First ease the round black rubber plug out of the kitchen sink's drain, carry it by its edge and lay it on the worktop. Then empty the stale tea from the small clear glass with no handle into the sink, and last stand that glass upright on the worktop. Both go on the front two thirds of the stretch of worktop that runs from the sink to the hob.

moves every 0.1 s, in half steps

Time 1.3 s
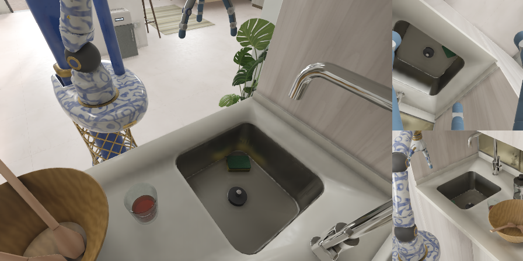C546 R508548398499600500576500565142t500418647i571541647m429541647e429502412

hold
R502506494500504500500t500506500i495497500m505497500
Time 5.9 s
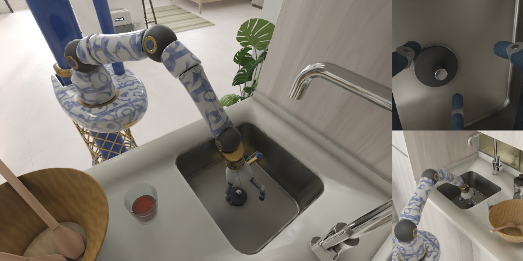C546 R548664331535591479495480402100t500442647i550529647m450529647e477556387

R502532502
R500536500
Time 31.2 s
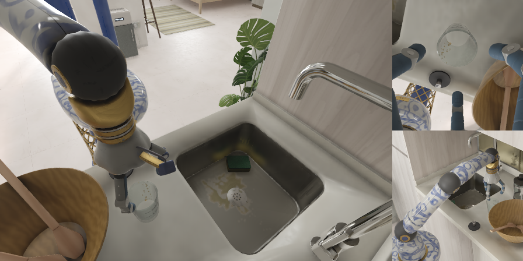C546 R471592302500600500414500449089t500448647i545526647m455526647e411524357

done
